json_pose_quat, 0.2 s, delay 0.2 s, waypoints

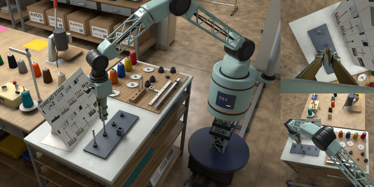R 841 -495 158, -1 0 -100, -47 -88 0, 8. Camera 1784 256 1155, -71 -40 -58, -48 88 0
{"arm": {"position": [0.841, -0.495, 0.158], "rotation": [0.000, 0.970, -0.244, -0.003], "gripper": 0.008}}

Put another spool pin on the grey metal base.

{"arm": {"position": [0.841, -0.495, 0.148], "rotation": [-0.001, 0.970, -0.242, -0.002], "gripper": 0.000}}
